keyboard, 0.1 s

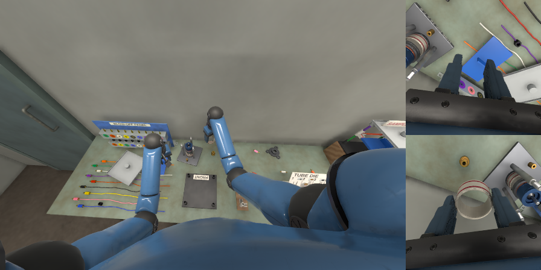R 51 697 488, -4 100 5, -86 -1 -51, 57. L -215 713 345, 0 100 9, -89 4 -45, 36. Base. Camera 902, 0 81 59, 100 0 0

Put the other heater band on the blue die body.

R> a21 r9 s1 q2 x12
